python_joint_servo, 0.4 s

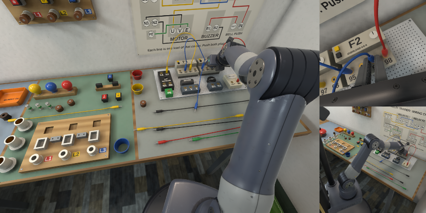R joints -9 43 66 12 31 -17, 730 132 60, 62 21 -75, 32 -95 0, 10. Torso joints 326. Base. Head 20 52. Camera 12 179 545, 58 21 -79, 34 -94 0
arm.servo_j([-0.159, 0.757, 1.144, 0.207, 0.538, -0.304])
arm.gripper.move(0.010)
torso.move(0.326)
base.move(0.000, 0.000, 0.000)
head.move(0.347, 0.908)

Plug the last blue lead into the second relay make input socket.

arm.servo_j([-0.159, 0.756, 1.135, 0.200, 0.560, -0.297])
arm.gripper.move(0.025)
